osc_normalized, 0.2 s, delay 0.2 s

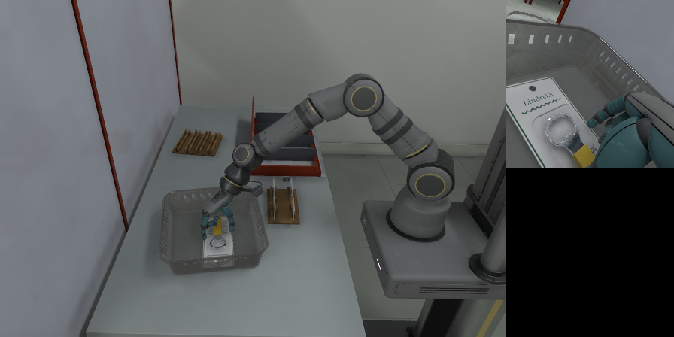R 585 30 21, -7 16 -98, 92 40 0, 42, tips 13 2 104, 13 76 106, 5 37 62. Base. Camera 485 791 731, 1 -83 -55, -100 -1 0

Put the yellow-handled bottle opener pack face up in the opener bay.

[0.002, 0.002, 0.000, 0.000, 0.000, 0.000, 0.20, 0.000, 0.026, 0.000, 0.000, -0.025, -0.001, 0.000, 0.000, -0.007, 0.000, 0.000, 0.000]
